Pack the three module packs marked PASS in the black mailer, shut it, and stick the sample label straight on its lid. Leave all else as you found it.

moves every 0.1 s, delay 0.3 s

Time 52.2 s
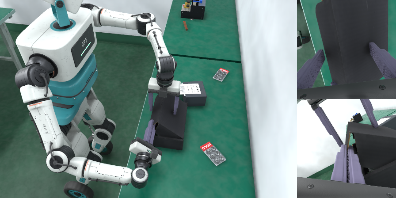C546 R501720429518500598577562486002e415709375 L513722446500600500598500481098e494652518

R499499499
R499500494 L500501500500500500497
R497500487 L500501500500500500509
R496500478
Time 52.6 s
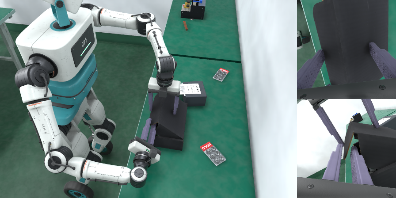C546 R500719429518500598577562485019e414709375 L513722446500600500598500481098e494652518

R495500474
R496500477
R497500483 L501501500500500500490
R498500491 L503501499
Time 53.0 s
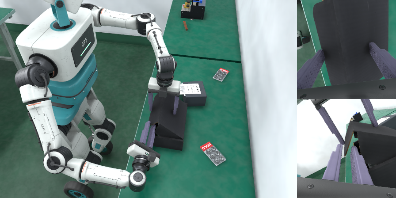C546 R499719422518500598577562485019e414707373 L513722446500600500598500481097e494652518

L504502499500500500490
L505503499
L506503499
L505504499500500500478
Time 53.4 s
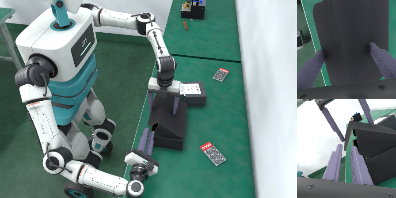C546 R498719415518500598577562485019e415706372 L514722446499600500598501481098e494653518

L505504499500500500471
L504504499
hold
L503503500
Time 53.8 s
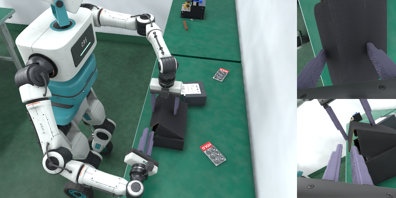C546 R497719416518500598577562485019e415706372 L515722445499600500598501482088e493653517

hold
hold
hold
hold
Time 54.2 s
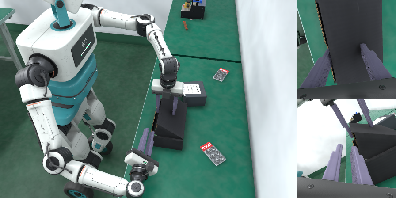C546 R498719416518500598577562485019e415706372 L517723445500600500598500482060e493653517

L497504500500500498500
L496507501499500495500e503498506
L495509501499500493500e503498508
L496510501499500492500e502497508
Re500501498 L496510501499500492500e502499507
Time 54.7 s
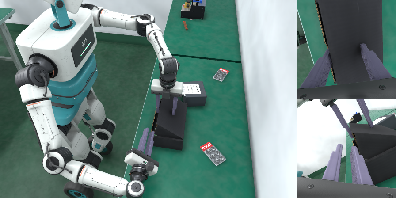C546 R498719416518500598577562485019e415705372 L516724445504600499598496482060e494653519

L497510500499500493500
L498509500499501494500e502507505
L498509500499501496509e502511504
L496506501500500503500e501509501
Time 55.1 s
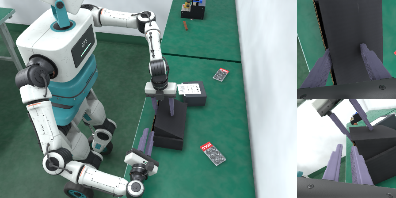C546 R498719415518500598577562485019e415705371 L515727445519598497597481482060e495652522

L494504501502500510523e499508497
L491504502503500514500
L488505502503501515526
L492505501502501512500
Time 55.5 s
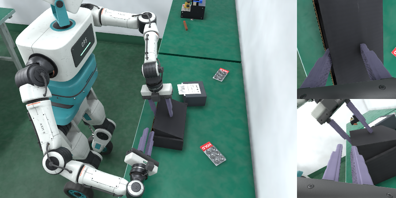C546 R498719416518500598577562485019e415706371 L514729445520598496596479482061e495655522

L493506501501500509500
L494508501501500505500
L496508500
L498508500
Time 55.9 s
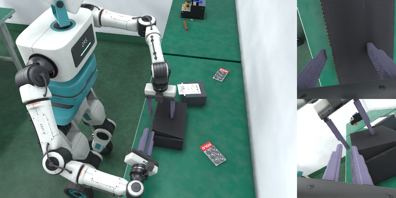C546 R498719416518500598577562485019e415706371 L511730446503600499598497482089e494658520

L498508500
hold
hold
hold
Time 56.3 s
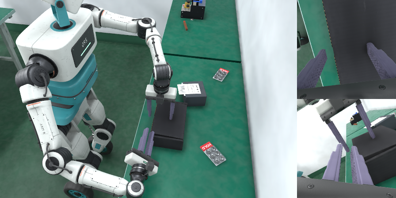C546 R498719416518500598577562485019e415706371 L511733446501600500598499482088e494659520

R501498498501500503500 L498496500
R503495496502500508500 L499488500
R504490494503500516500 L501478502499503499500
R505485492504500522500 L502473505496506496460
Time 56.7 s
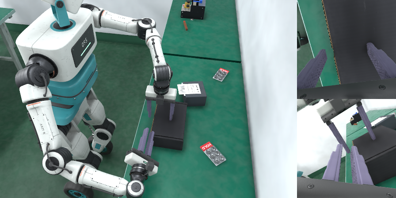C546 R498719415518500598577562486019e415705371 L510733446501600500598499482088e494659520

R508483492503501526500 L504475510493512492460
R511483494500502527481 L506481514491517489460
R515485499492505523500e499480485 L507486517489520486500e506492551
R518488505485507518500e497476482 L506491519487523484460e502496558
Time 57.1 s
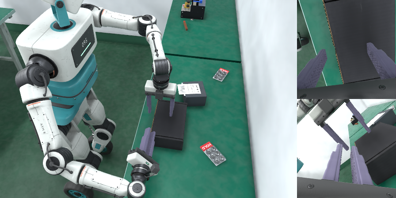C546 R500713412519501598553584489019e417702369 L511723449507600494596492472088e496655527

R520490510478508513500 L505492520487524484461
R522492512472509510500 L505493520487524484500
R522493512470509509500 L505492519487524484500
R522493511471509509500 L504492519487523484500
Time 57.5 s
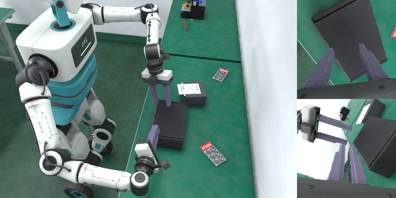C546 R507708413523523595527592471000e417692362 L514718456523594473579466449048e497653552

R522492510471509509500 L505494521487516483500
R521491510471509509500 L506498523487508482500
R520491511472509508500 L507502522487497484500
R520492512474508508500 L508505522487487486500e473537528
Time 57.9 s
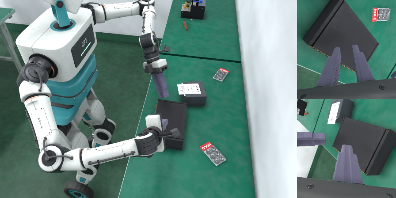C546 R518704419528569567507568427000e428678361 L516714466533576444543435437026e489659578

R518496517480506506500 L509506523488481486500e475543517
R515499524485504504500 L510507524488478487500
R512503526491503502500 L509505521488479488500
R509505525 L508503519489482489500
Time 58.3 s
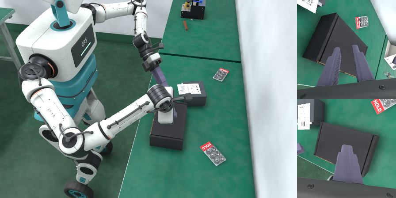C546 R525701424525590536492539408000e447666372 L519716474553557438533418453026e477673592

R507506523499500500500 L506503516491484490500
R506506521 L506503515491484491500e475542495
R505504517 L506504517491484491500e459554492
R504503513 L505505519491484491500e449555489
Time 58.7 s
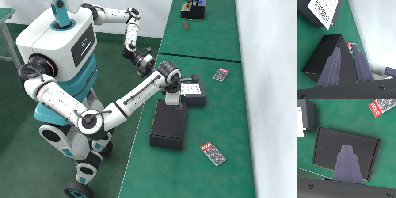C546 R530703435523594524488528405000e455663381 L522718484578536449529407478026e469688592

R502502508 L504504516493486492500e453544488
L502503512495490494500e464530489
L501502507498495497500e480515493
hold
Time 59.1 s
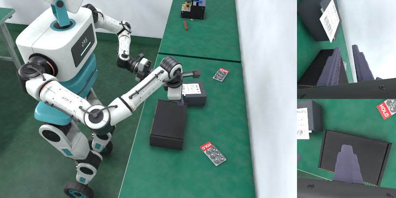C546 R532704442523594524488527405000e458664385 L524720491592520465520402497026e450709588

hold
hold
L502504499e495504498
L505510500e489507496
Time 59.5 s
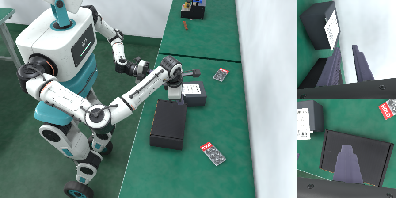C546 R532704442523594524488528405000e458664385 L525721494594515471516401500026e445713587

L509517501e483511494
L512522501e480513491
L516521501e483512489
L519516502e490509489
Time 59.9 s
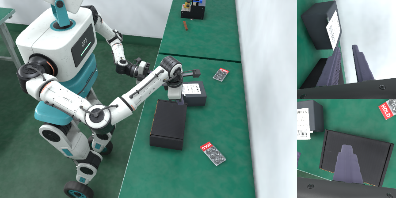C546 R532704442523594524488528405000e458664385 L526723494594515471516401500026e441716585

L519510502e495507490
L518504501e497506490
L514501501e498505492
L509500501500500500474e499503494
